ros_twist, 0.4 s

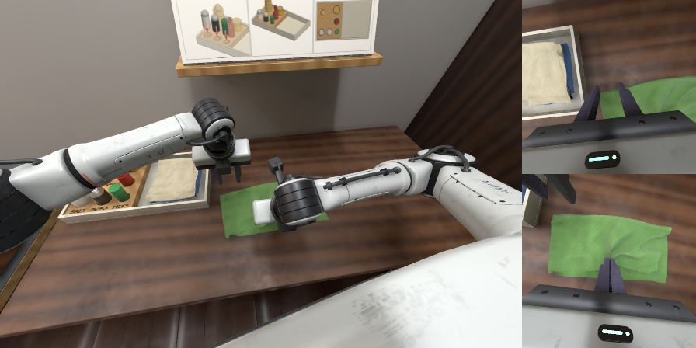R 384 -149 828, 42 -8 -90, -18 -98 0, 2. L 524 -52 864, 27 -5 -96, -17 -98 0, 44. Base. Head -19 49. Camera 144 -25 1305, 62 -21 -75, -32 -95 0

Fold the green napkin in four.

right_twist: {linear: {x: -0.026, y: 0.001, z: 0.025}, angular: {x: 0.00, y: 0.00, z: 0.00}}
right_gripper: {position: 0.001}
left_twist: {linear: {x: 0.000, y: 0.000, z: 0.000}, angular: {x: 0.00, y: 0.00, z: 0.00}}
left_gripper: {position: 0.044}
cmd_vel: {linear: {x: 0.000, y: 0.000}, angular: {z: 0.000}}
head: {pan: 0.00, tilt: 0.00}
